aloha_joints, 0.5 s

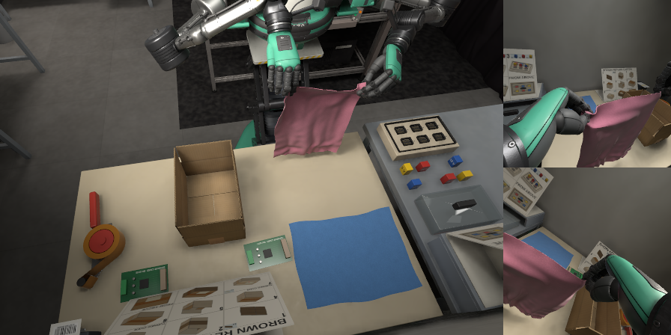R joints 86 48 -54 131 57 -104 68, 435 -119 1182, 18 0 -98, 98 -1 18, 0, tips 14 58 117, 22 55 126, 4 52 124, -12 49 122, -28 51 110. L joints 48 73 -34 138 66 -48 77, 435 95 1149, 13 -70 -70, -98 -1 -18, 0, tips 15 -55 119, 21 -60 127, 3 -55 126, -13 -49 122, -27 -51 109. Torso joints 297. Base. Camera 964 -307 1711, -50 9 -86, 17 99 0
[0.841, 1.268, -0.591, 2.402, 1.147, -0.833, 1.346, 0.00, 0.015, -0.055, 0.119, 0.021, -0.060, 0.127, 0.003, -0.055, 0.126, -0.013, -0.049, 0.122, -0.027, -0.051, 0.109, 1.496, 0.833, -0.941, 2.287, 0.998, -1.820, 1.184, 0.00, 0.014, 0.058, 0.117, 0.022, 0.055, 0.126, 0.004, 0.052, 0.124, -0.012, 0.049, 0.122, -0.028, 0.051, 0.110, 0.297, 0.000, 0.000, 0.000]

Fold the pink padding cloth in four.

[0.845, 1.260, -0.593, 2.394, 1.149, -0.837, 1.339, 0.00, 0.020, -0.076, 0.105, 0.020, -0.033, 0.114, 0.005, -0.044, 0.120, -0.013, -0.049, 0.122, -0.027, -0.051, 0.109, 1.497, 0.831, -0.943, 2.281, 0.995, -1.818, 1.180, 0.00, 0.019, 0.075, 0.105, 0.019, 0.033, 0.115, 0.005, 0.043, 0.120, -0.012, 0.049, 0.122, -0.028, 0.052, 0.110, 0.297, 0.000, 0.000, 0.000]
